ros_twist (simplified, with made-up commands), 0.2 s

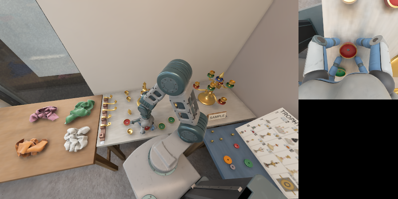R 306 -49 799, 0 0 -100, 55 -84 0, 70, tips 0 -45 158, 44 0 157, 0 45 157, -45 0 157. Base. Head -33 51. Camera 4 122 1549, 53 -34 -77, -54 -84 0

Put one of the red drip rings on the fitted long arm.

twist: {linear: {x: 0.000, y: 0.000, z: 0.000}, angular: {x: 0.00, y: 0.00, z: 0.00}}
gripper: {position: 0.061}
thumb: {thumb_x: 0.000, thumb_y: 0.026, thumb_z: 0.000}
index: {index_x: -0.027, index_y: 0.000, index_z: 0.000}
middle: {middle_x: 0.000, middle_y: -0.027, middle_z: 0.000}
ring: {ring_x: 0.026, ring_y: 0.000, ring_z: 0.000}
cmd_vel: {linear: {x: 0.000, y: 0.000}, angular: {z: 0.00}}
head: {pan: 0.00, tilt: 0.00}
